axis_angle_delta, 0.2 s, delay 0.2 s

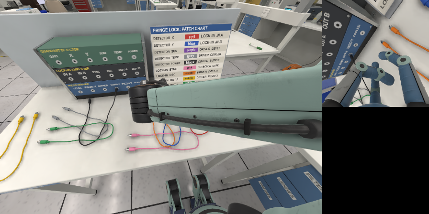R 450 231 945, 76 11 -64, -63 -10 -77, 26, tips 0 28 102, 15 8 146, -15 8 147. Base. Head -9 49. Camera 96 197 1276, 65 -10 -75, -15 -99 0

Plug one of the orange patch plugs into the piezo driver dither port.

position: 0.5 -1.0 -3.5; rotation: 0.06 -0.03 1.00 2.5; gripper: 2.6; thumb: 0.0 0.0 0.0; index: 0.1 0.0 0.0; middle: 0.0 0.0 0.0
base: 0.0 0.0 0.0
head: -0.2 0.0
